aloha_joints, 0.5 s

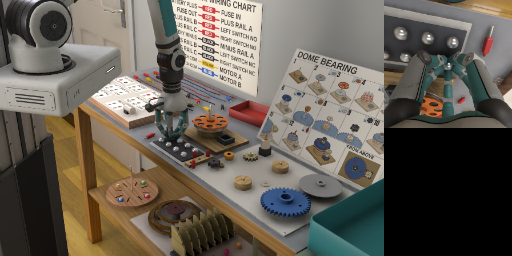R joints -63 49 117 0 14 -35, 255 382 20, 0 0 -100, -14 99 0, 15, tips 0 -17 145, 15 -5 146, 9 12 146, -9 12 146, -15 -5 146. Torso joints 815. Base. Camera 686 -938 682, -24 87 -42, 96 27 0
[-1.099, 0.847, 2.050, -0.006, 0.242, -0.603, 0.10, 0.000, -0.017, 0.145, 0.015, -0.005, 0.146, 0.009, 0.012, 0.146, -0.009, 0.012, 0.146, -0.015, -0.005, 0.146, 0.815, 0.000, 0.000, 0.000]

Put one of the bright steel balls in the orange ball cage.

[-1.026, 0.707, 2.026, -0.004, 0.406, -0.669, 0.00, 0.000, -0.010, 0.142, 0.004, -0.001, 0.140, 0.002, 0.003, 0.140, -0.002, 0.003, 0.140, -0.004, -0.001, 0.140, 0.815, 0.000, 0.000, 0.000]
